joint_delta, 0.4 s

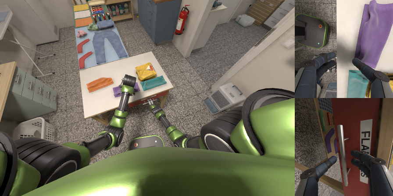R joints -18 -7 74 -3 -44 7, 520 -97 729, 87 19 -45, 44 10 89, 33, tips 0 -26 145, 12 25 147, -12 25 147. L joints -23 12 100 -20 -78 -149, 554 58 942, -3 0 -100, 99 17 -3, 41, tips 0 29 145, 12 -28 147, -12 -28 147. Torso joints 698. Base. Head -9 63. Camera 95 -10 1683, 45 -7 -89, -15 -99 0

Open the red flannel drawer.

R502518472501510498501t500500500i500500500m500500500 Lt500500500i500500500m500500500 B500500500
